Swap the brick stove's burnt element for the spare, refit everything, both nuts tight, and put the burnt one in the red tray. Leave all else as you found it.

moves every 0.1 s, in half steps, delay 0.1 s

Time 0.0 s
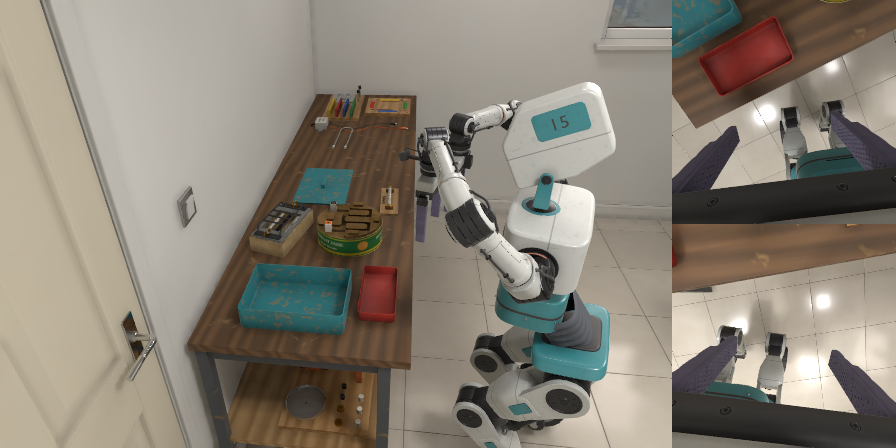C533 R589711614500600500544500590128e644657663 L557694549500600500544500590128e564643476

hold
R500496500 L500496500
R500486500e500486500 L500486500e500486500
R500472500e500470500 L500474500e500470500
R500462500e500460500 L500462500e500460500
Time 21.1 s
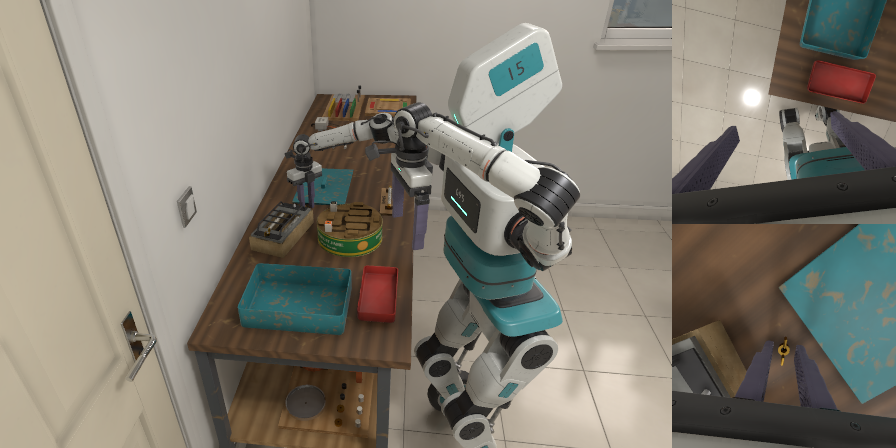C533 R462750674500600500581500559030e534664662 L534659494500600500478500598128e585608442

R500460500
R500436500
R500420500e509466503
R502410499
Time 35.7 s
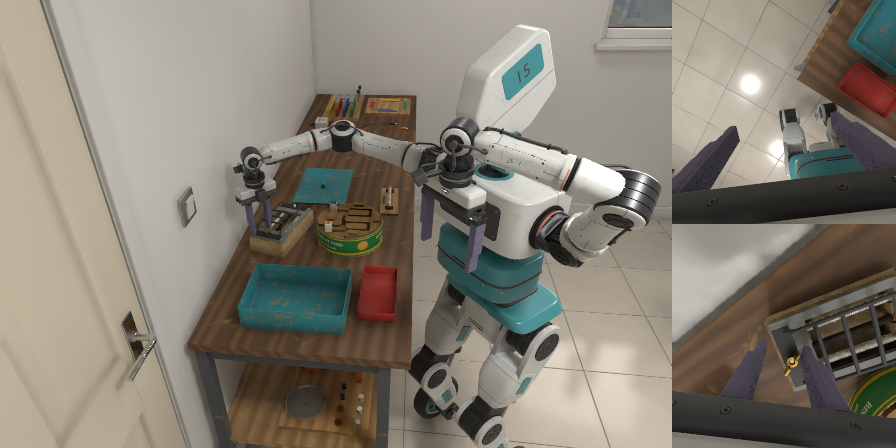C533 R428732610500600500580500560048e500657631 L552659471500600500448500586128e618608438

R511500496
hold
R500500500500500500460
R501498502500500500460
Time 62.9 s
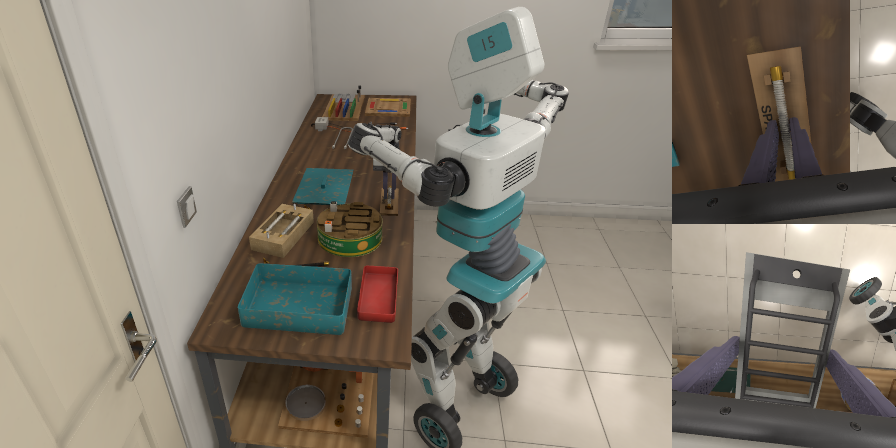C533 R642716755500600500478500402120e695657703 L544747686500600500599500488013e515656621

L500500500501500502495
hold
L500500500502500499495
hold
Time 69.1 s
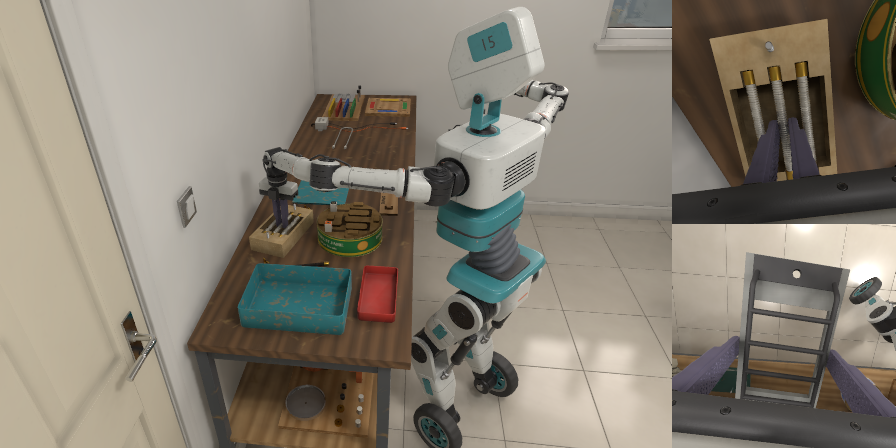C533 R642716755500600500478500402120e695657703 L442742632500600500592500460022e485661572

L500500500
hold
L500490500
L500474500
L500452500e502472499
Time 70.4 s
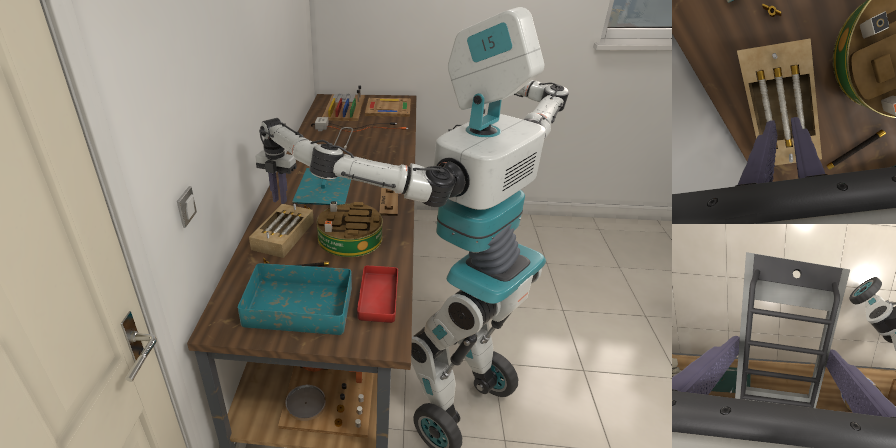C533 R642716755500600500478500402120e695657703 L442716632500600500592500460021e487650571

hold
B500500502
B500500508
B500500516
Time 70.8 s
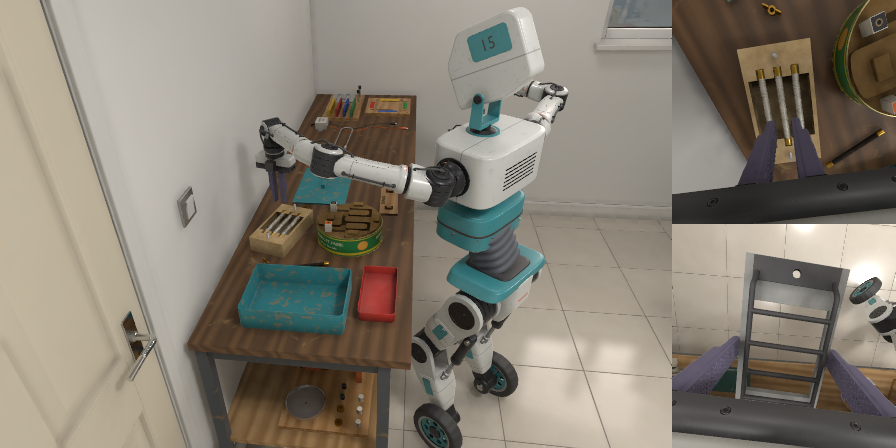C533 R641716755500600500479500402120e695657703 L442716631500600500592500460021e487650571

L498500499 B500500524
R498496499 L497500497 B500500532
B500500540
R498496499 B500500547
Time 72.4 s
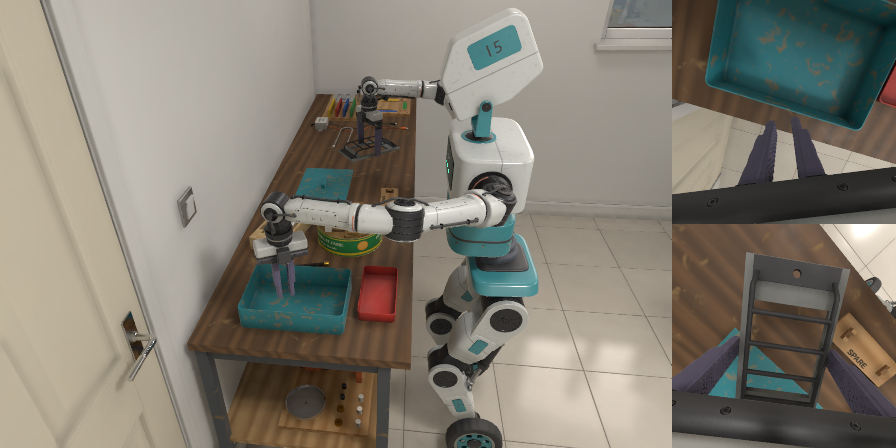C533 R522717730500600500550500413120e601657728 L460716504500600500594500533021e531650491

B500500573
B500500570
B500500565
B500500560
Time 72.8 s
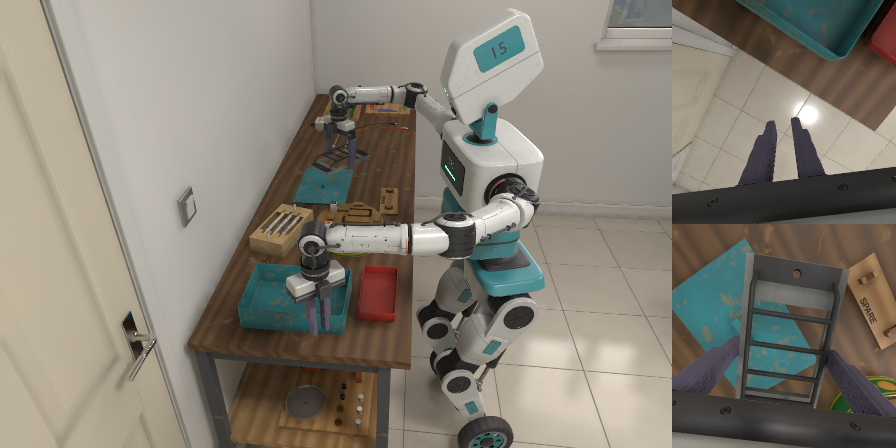C533 R493717705500600500568500427120e570657721 L483716471500600500584500554021e556650474

R501496502 B500500554
B500500548
L500500500 B500500541
L498500501 B500500534
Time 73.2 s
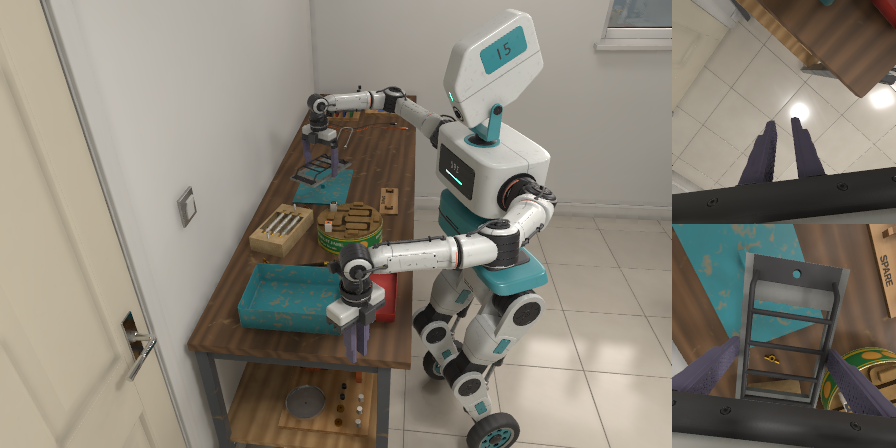C533 R476716684500600500579500439120e548657712 L504716451500600500575500567021e576650466

R502496501 B500500526
B500500518
L501498502500502500500 B500500510
R501496502 L499498502
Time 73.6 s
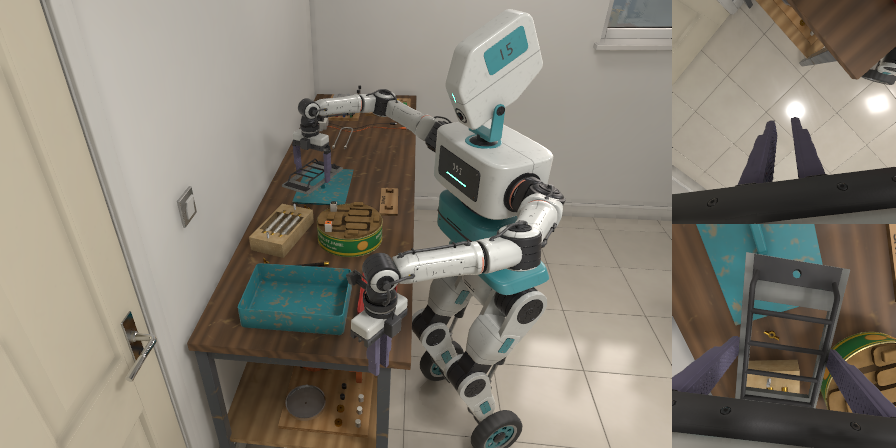C533 R470716674500600500584500445120e538657706 L514716444500600500570500572021e587650463

hold
L500500500
hold
hold
R499498482500498500500
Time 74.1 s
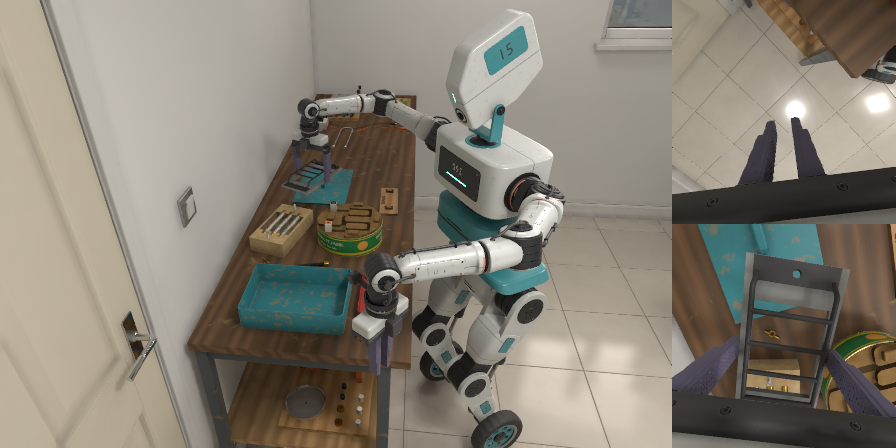C533 R470716674500600500584500445120e537657705 L514716444500600500570500571021e587650463

R497500461500496500500
R492504440500494500500
R491506421500492500500
R490506411500492500500
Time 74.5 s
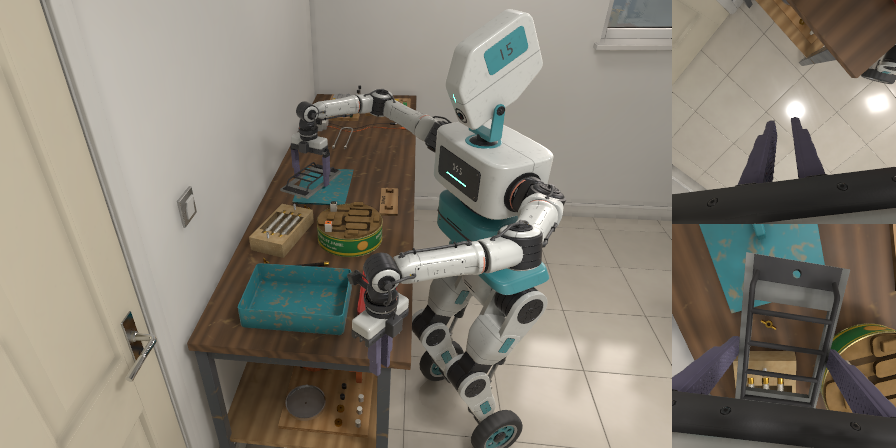C533 R469717666500600500585500447120e534656703 L514716444500600500570500571021e587650463

R488506407500492500500
R488506407498492501500
R489506409498492501500e459478448
R489506416500492500500
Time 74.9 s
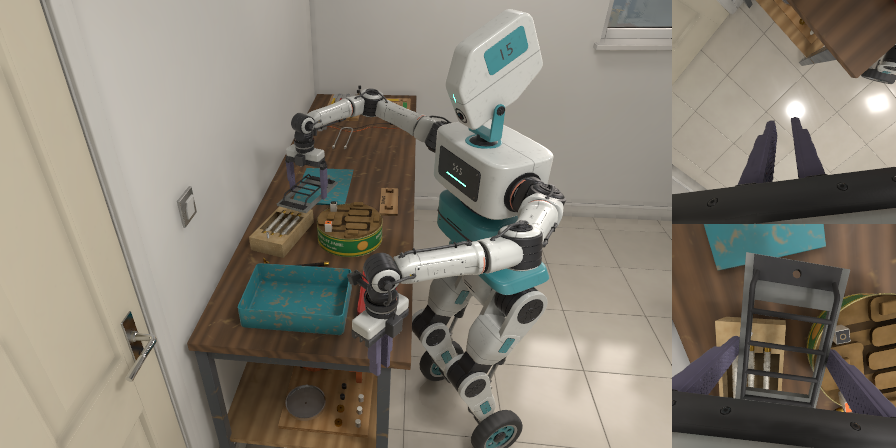C533 R466720646500600500588500453120e524652693 L514716444500600500570500571021e587650463

R489504424501492502500
R493504442
R497500461498498501500
R499498482498498501500
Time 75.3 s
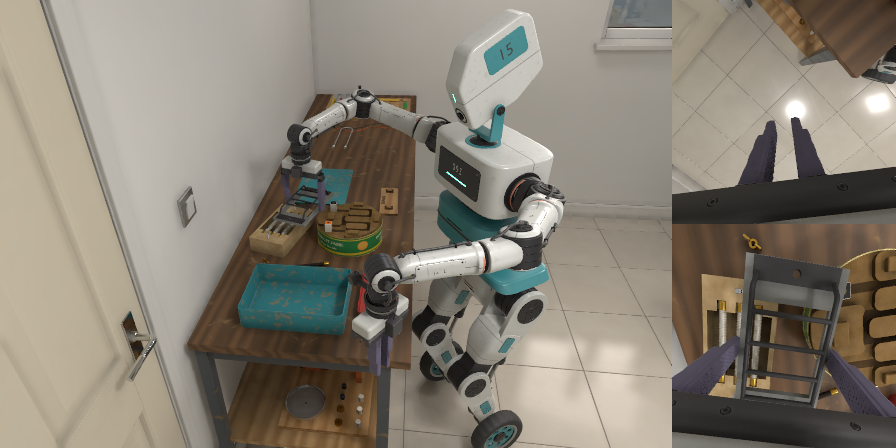C533 R464722629500600501590500457120e517649682 L514716444500600500570500571021e587650463

hold
hold
hold
hold
R485498505
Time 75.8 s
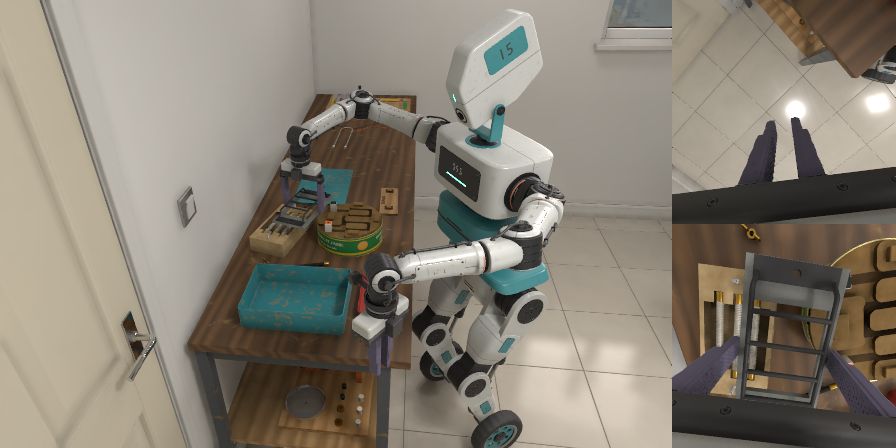C533 R464722627500600500591500458120e516649680 L514716444500600500570500571021e587650463

R465500509
R445502513500498500500
R432504517
R436506515
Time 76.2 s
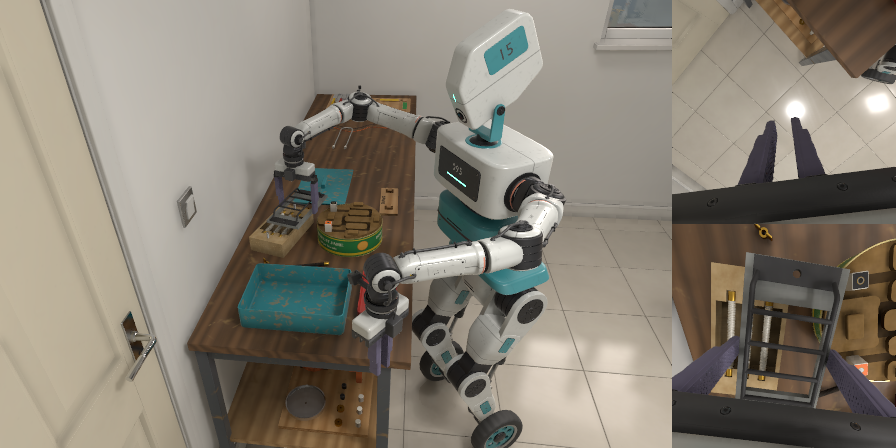C533 R456723629500600500591500459120e514650677 L514716444500600500570500571021e587650463

R445506513501498502500
R459514510
R473526506
R487530504
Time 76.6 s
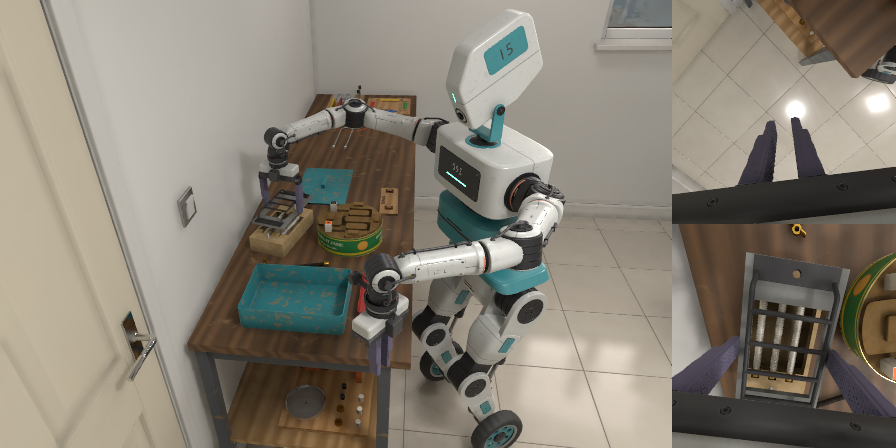C533 R444726632500600500592500460120e509653668 L514716444500600500570500571021e587650463

R496526501
R502512499500500500500
R502500499
hold
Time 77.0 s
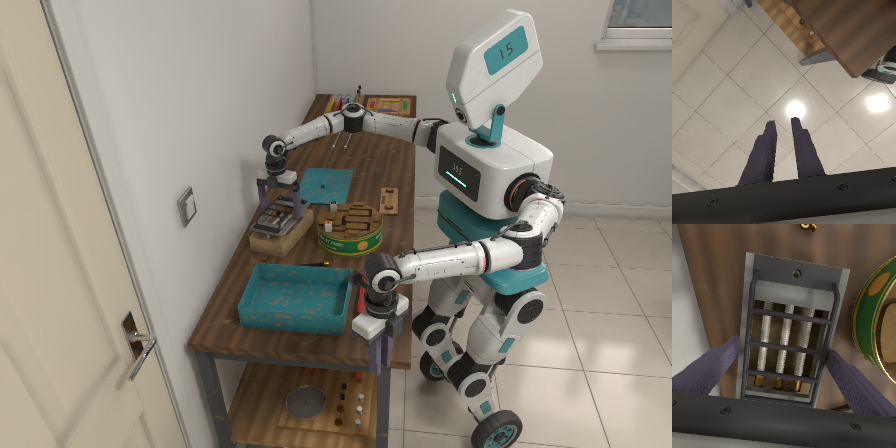C533 R442732632500600500592500460120e508656667 L514716444500600500570500571021e587650463

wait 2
R500500500
R500506500
R502508499
R502508499
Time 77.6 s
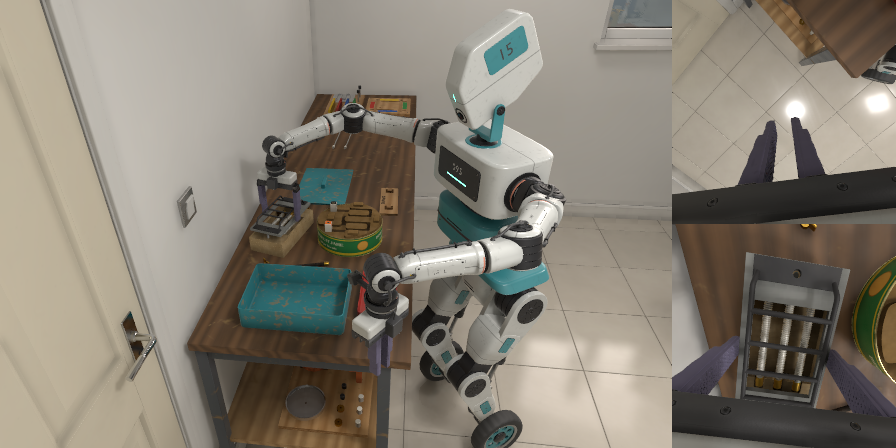C533 R442733632500600500592500460120e508656667 L514716444500600500570500571021e587650463

R500510500
R500512500
R500514500
R502516499
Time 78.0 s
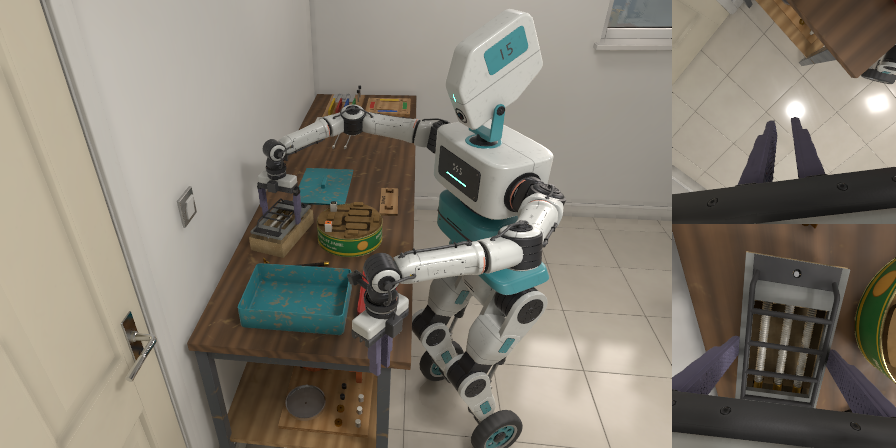C533 R442736632500600500592500460120e508658667 L514716444500600500570500571021e587650463

R502510499
R500500500
hold
hold
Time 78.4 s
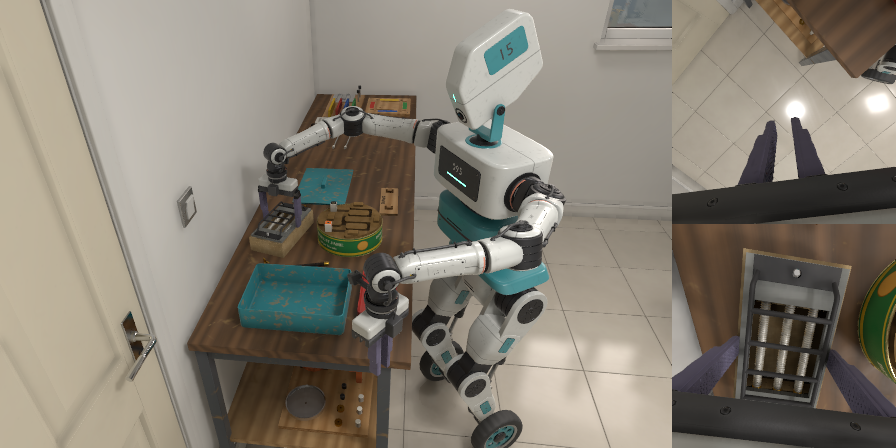C533 R442739632500600500592500460120e508659667 L514716444500600500570500571021e587650463

R502500499500500500510
hold
hold
hold
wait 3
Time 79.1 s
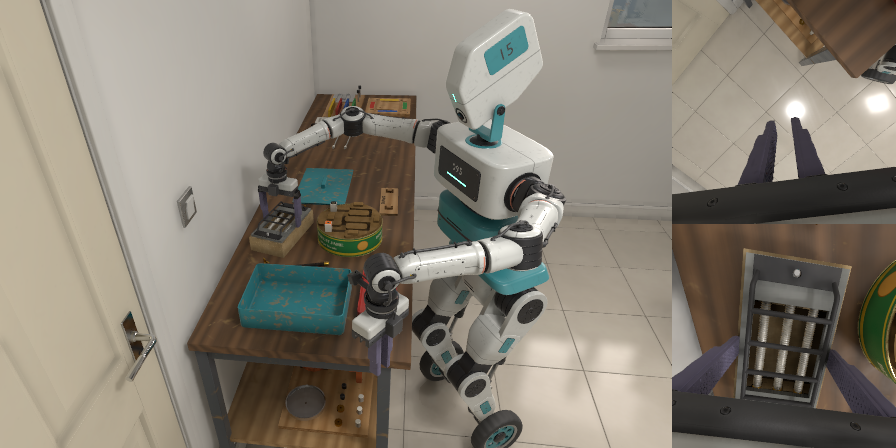C533 R442739632500600500592500460125e508659667 L515716444500600500570500571021e587650463

hold
R500496500
R498478501
R501456504500498500500
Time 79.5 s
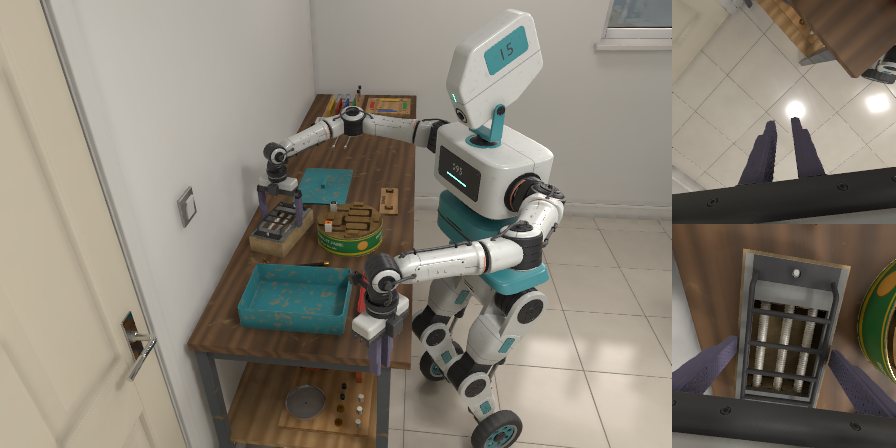C533 R443738632500600500592500460128e508659667 L515716444500600500570500571021e587650463

R510436520500486500500e513464521
R519428540500472500460
R531448566499454498460
R540476584499440498460
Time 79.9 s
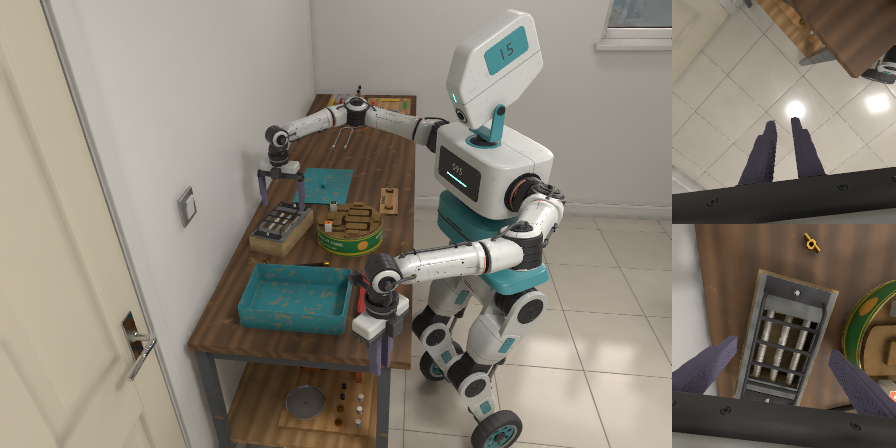C533 R445724638500600500597500475128e511652672 L515716444500600500570500571021e587650463

R543494593500434500500
R544500595500434500460
R545504593501434498460
R544512589501436498460
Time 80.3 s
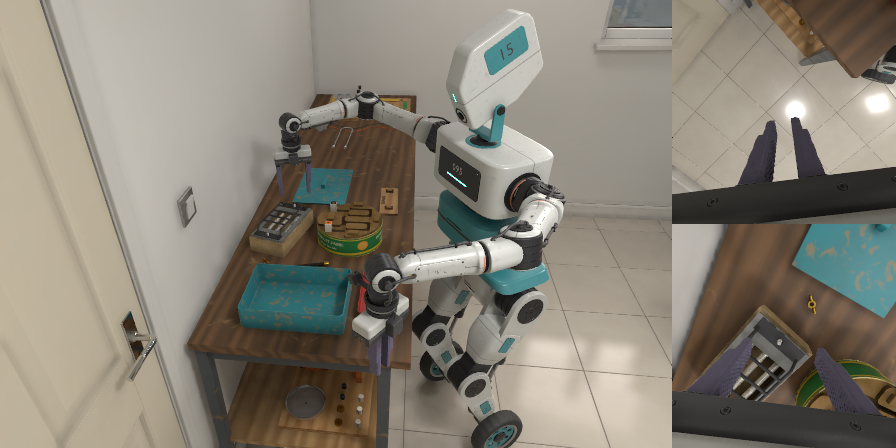C533 R455722659499600500597501525088e522654690 L515716444500600500570500571021e587650463

R535536573500446500460
R525558553500462500465
R513558528501480498500
R503544510
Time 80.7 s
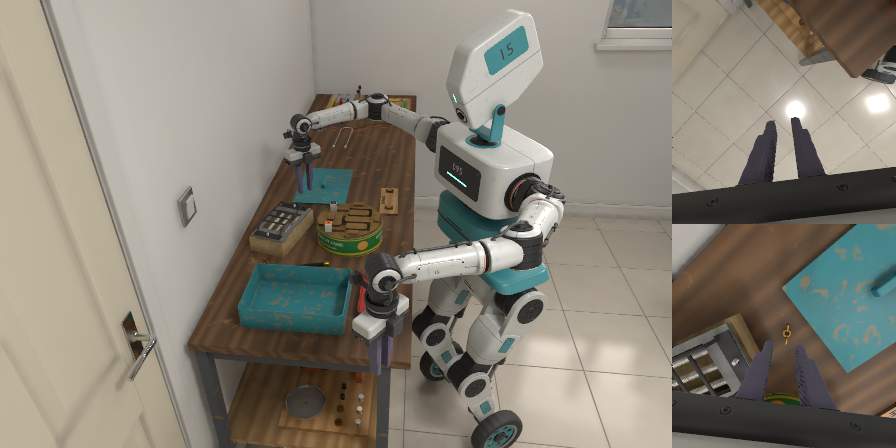C533 R462731674500600500582501557030e532659701 L515716444500600500570500571021e587650463

R501524502502498499500
hold
hold
hold
R499516498
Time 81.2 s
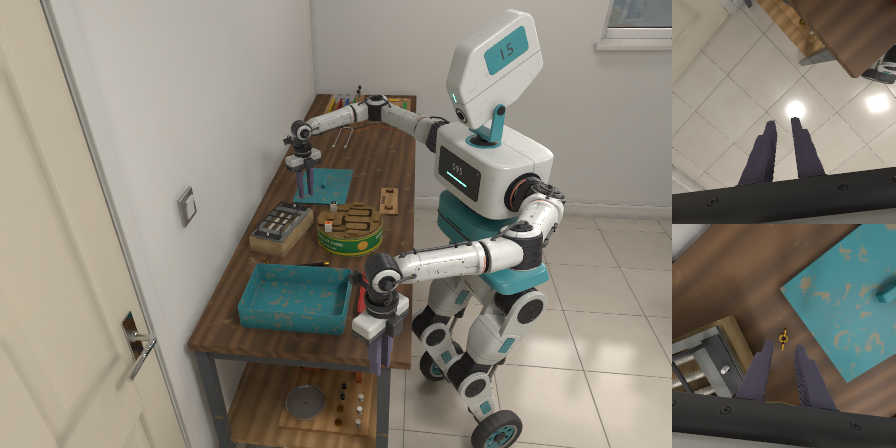C533 R462736674500600501581499559030e532661701 L515716444500600500570500571021e587650463

R500532500498498501500
R501542502
R501544502
R500536500e494502495
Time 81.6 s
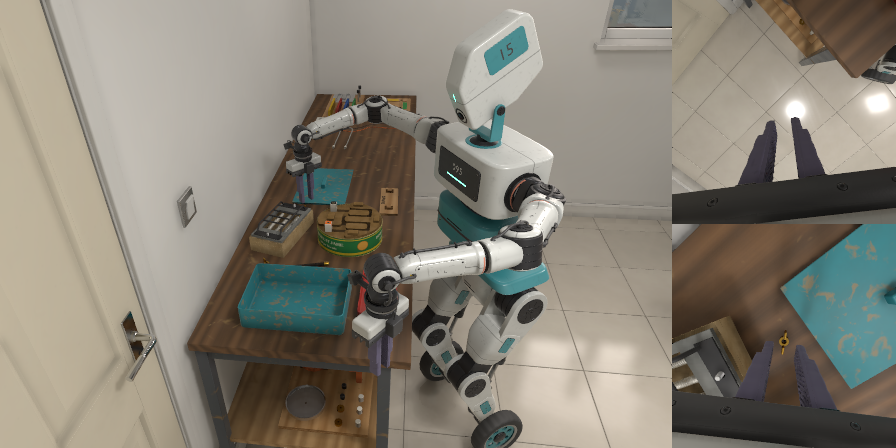C533 R462742674500600500580500560030e531662701 L515716444500600500570500571021e587650463

R499524498e494498495
R499518498
R500518500
hold
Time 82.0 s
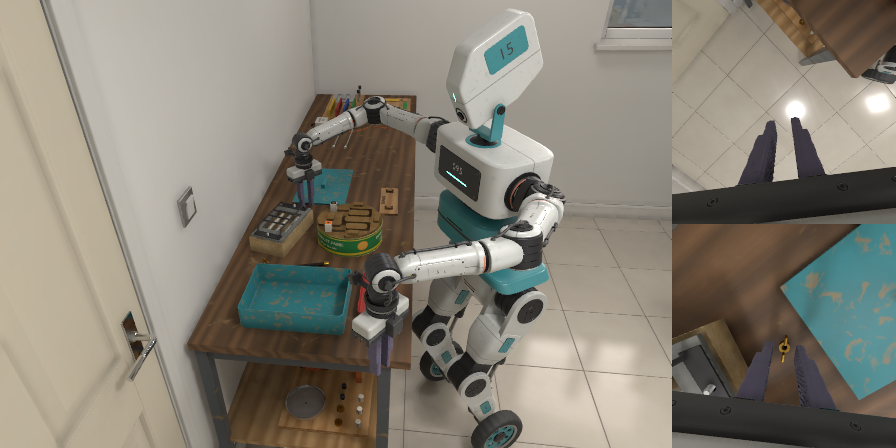C533 R462748674500600500580500560030e530662700 L515716444500600500570500571021e587650463

R500502500
R500500500500500500470
hold
hold
hold
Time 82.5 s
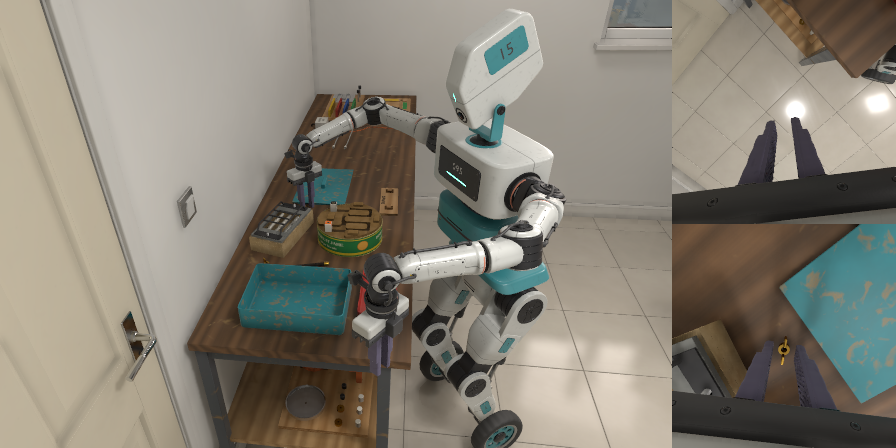C533 R462750674500600500580500560030e530663700 L515716444500600500570500571021e587650463

hold
hold
hold
hold
R500478500
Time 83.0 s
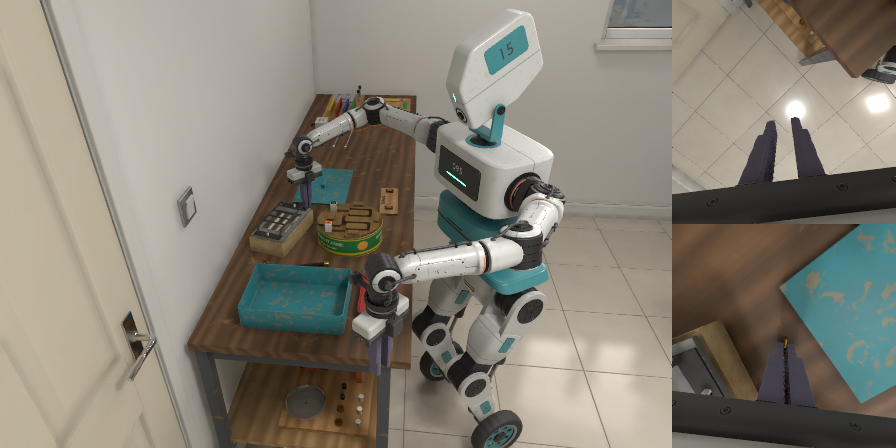C533 R462750674500600500580500560003e530663700 L515716444500600500570500571021e587650463

R500452500
R500426500
R497408497
R487404485
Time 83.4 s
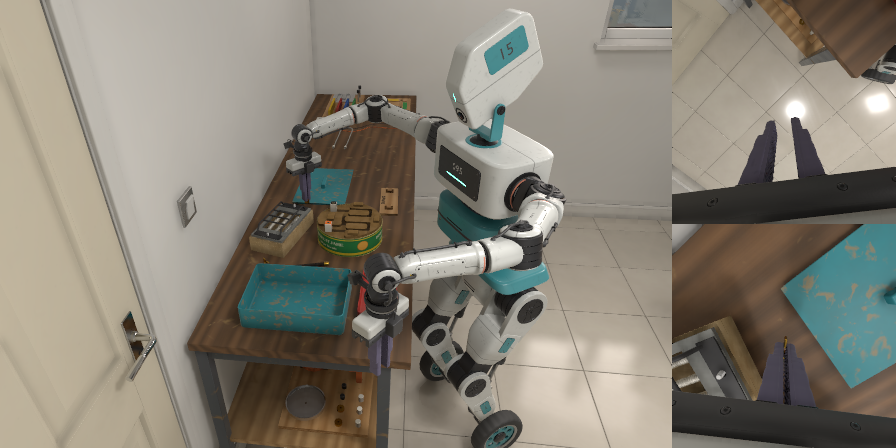C533 R462737674500600500580500560003e532661701 L515716444500600500570500571021e587650463

R474414470
R458444450e456468453
R447474437500502500500e448470439
R452490446
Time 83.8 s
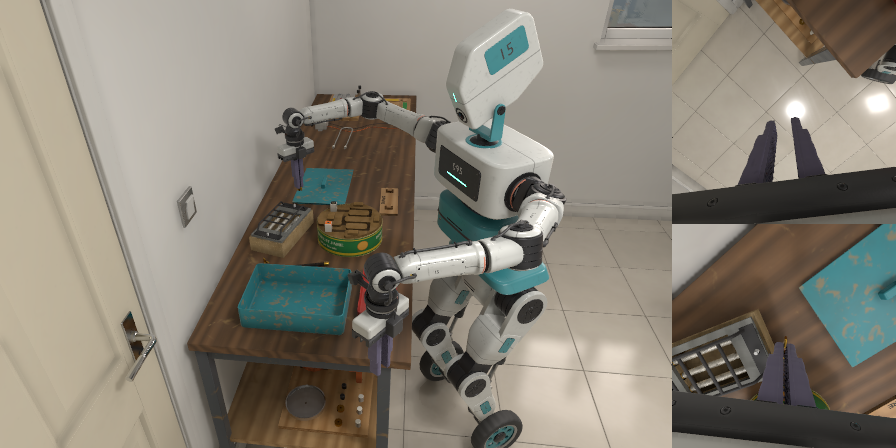C533 R455722666501600500580500559003e526655696 L515716444500600500570500571021e587650463

R468498464
R485502484
hold
hold
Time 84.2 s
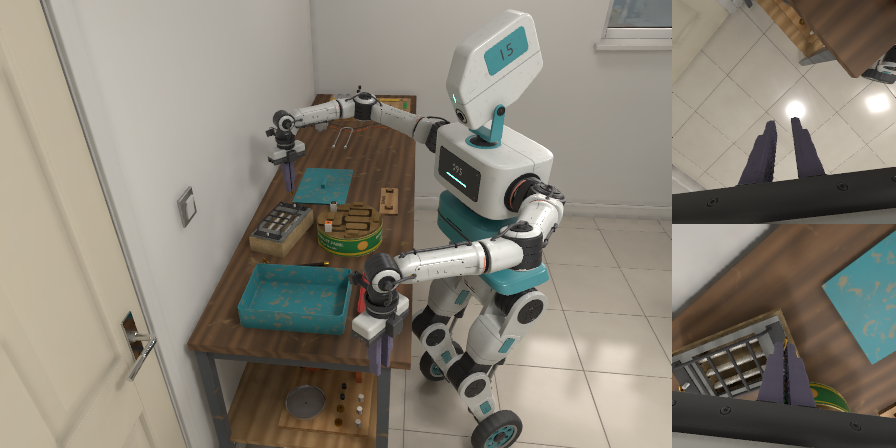C533 R449721659500600500581500559003e519653686 L515716444500600500570500571021e587650463

R500500500
R501502498
R509514487
R516528478502500499500
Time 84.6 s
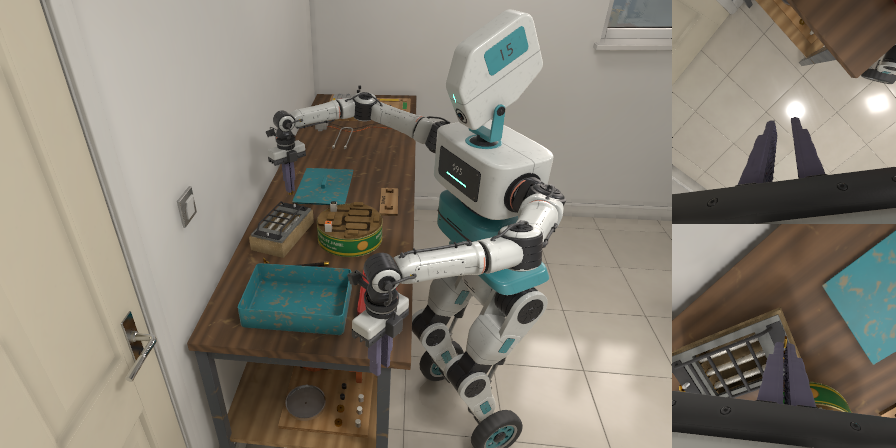C533 R449722658500600499581500559003e519653687 L515716444500600500570500571021e587650463

R516532483
R509530489
R503524495
R502518499
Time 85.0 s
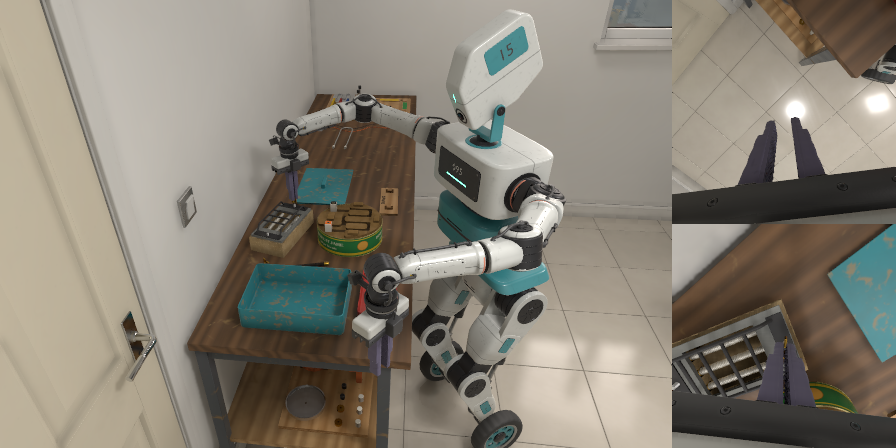C533 R452728655500600500581499559003e519655687 L515716444500600500570500571021e587650463

R500514500
R500512500
hold
hold
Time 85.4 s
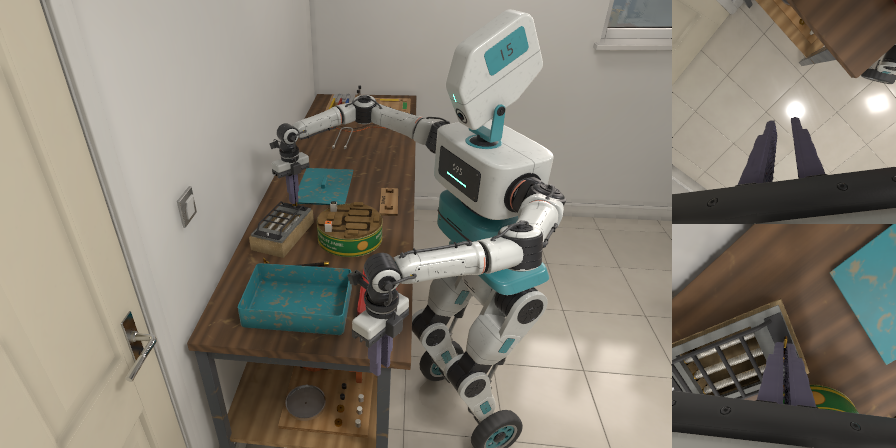C533 R452731655501600500581499559003e519656687 L515716444500600500570500571021e587650463

hold
R498500501501500502540
R498500501501500502540
R498500501500500500540
